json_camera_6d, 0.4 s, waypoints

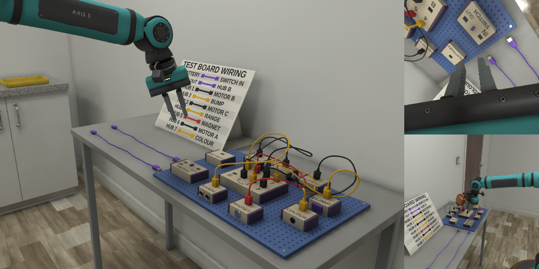R -64 -58 1000, 28 88 37, -95 32 -3, 22. Camera 1199, 0 -95 -31
{"arm": {"position": [-0.064, -0.058, 1.000], "rotation": [0.145, 0.342, -0.928, -0.948, 0.317, -0.032], "gripper": 0.022}}

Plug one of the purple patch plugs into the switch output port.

{"arm": {"position": [-0.123, -0.009, 1.044], "rotation": [0.449, -0.044, -0.892, -0.855, 0.268, -0.444], "gripper": 0.022}}
